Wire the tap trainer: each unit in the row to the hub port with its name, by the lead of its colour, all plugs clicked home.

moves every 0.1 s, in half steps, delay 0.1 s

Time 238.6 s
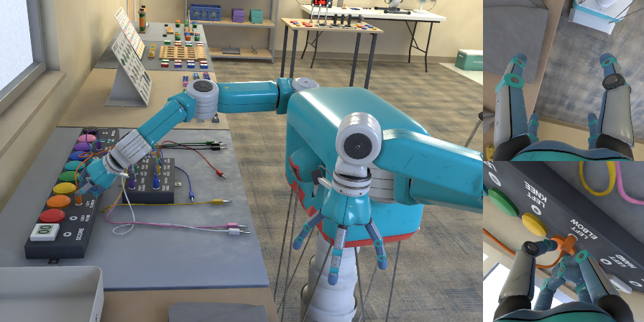C524 R403662543429570509488500401011t500482624i488500596m500507623r518500575e479608598 L552620427500600500530500596126t500573623i573500623m500427623r427500623e622582416

Rm500488493
Rm500486491
Rt500512493m500485490
Rt500517489m500483489
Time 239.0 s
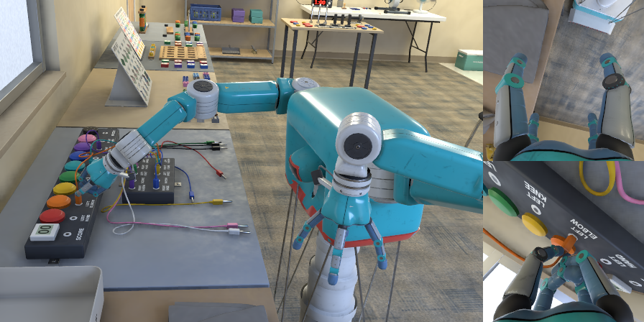C524 R403662543429570509488500401002t500491624i488500596m500507623r518500575e479608598 L552620427500600500530500596126t500573623i573500623m500427623r427500623e622582416

Rt500519488
hold
Rt500518489
Rt500517490m500482489
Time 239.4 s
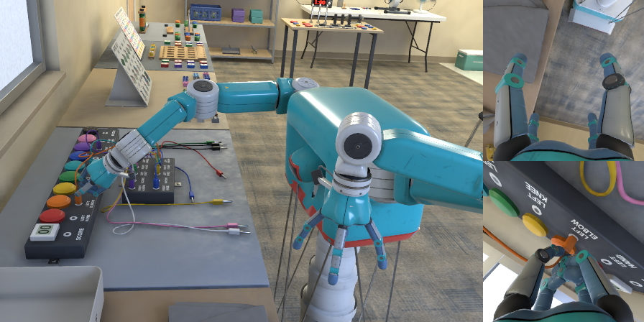C524 R403662543429570509488500401002t500493624i488500596m500509624r518500575e479608598 L552620427500600500530500596126t500573623i573500623m500427623r427500623e622582416

R501500502
R501514502
R501528502
R501544502
R500556503t500503497m500494497
R500558503t500500498
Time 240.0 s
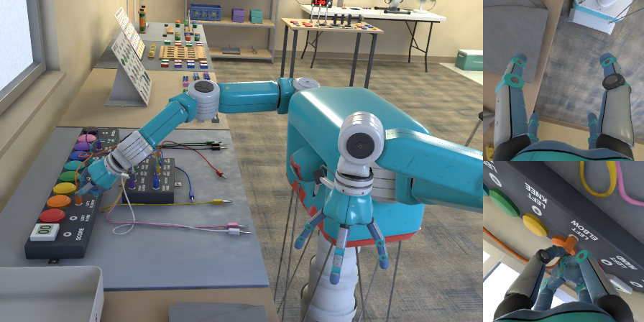C524 R403662543427568509488500401002t500494624i488500596m500509624r518500575e479609598 L553620427500600500530500596126t500573623i573500623m500427623r427500623e622582416

R500554503501500492500t500498499e503518495
R501538504t500501498
R502522506t500505496
R502518506t500510493
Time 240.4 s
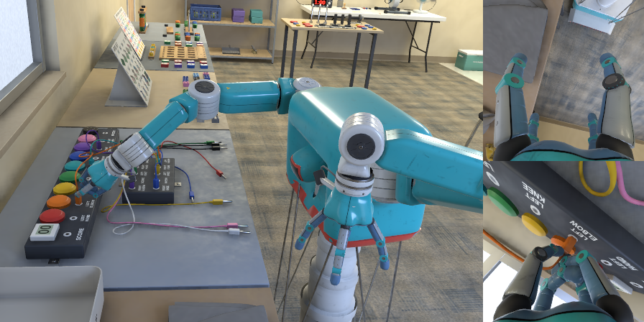C524 R403662543427567509488499401003t500491622i488500596m500508623r518500575e479608598 L553620427500600500530500596126t500573623i573500623m500427623r427500623e622582416

hold
hold
hold
Rt500497500m500506500
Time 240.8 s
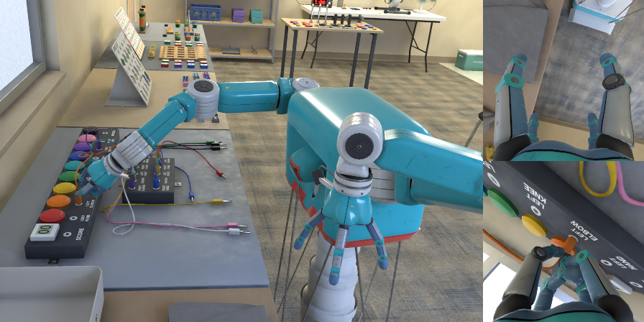C524 R403662543428569509488500401003t500492621i488500596m500509623r518500575e479608598 L552620427500600500530500596126t500573623i573500623m500427623r427500623e622582416

Rt500485502m500509500
Rt500485502m500509500
Rt500485501m500511501
Rt500489500m500513504
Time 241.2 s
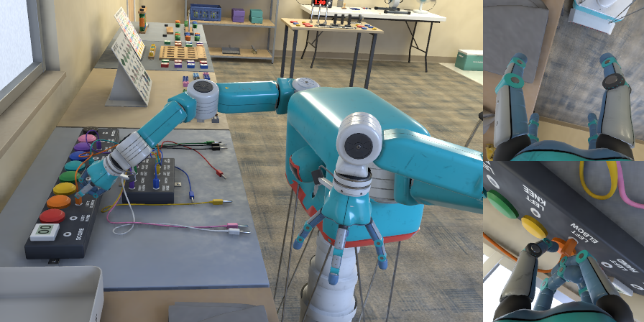C524 R403664544429569509488500401023t500479623i488500596m500515622r518500575e479608598 L552620427500600500530500596126t500573623i573500623m500427623r427500623e622582416

Rt500497498m500504502
Rt500503498m500497501
Rt500506497m500493500
Rt500506497m500494499
